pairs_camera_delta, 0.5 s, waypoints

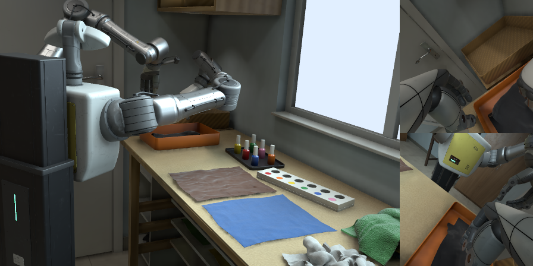R -53 -71 1846, -6 97 25, -89 6 -45, 0, tips 22 48 87, 19 51 134, 6 47 80, -11 43 71. L -203 -150 1814, -2 98 19, 42 18 -89, 26, tips 15 -30 134, 25 -71 135, 7 -72 135, -11 -72 132. Base. Camera 517, 5 -97 -25

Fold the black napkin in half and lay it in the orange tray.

R: position x=-48 y=+62 z=-32 rotation rx=-6.8 ry=-3.3 rz=+13.0 thumb thumb_x=+0 thumb_y=+0 thumb_z=+0 index index_x=+0 index_y=+1 index_z=+1 middle middle_x=+0 middle_y=+0 middle_z=+0 ring ring_x=+0 ring_y=+0 ring_z=+0 | L: position x=+0 y=+0 z=+0 grip=+1 thumb thumb_x=+0 thumb_y=+0 thumb_z=+0 index index_x=+0 index_y=+0 index_z=+0 middle middle_x=+0 middle_y=+0 middle_z=+0 ring ring_x=+0 ring_y=+0 ring_z=+0 | base forward=+0 left=+0 turn_left=+0.0
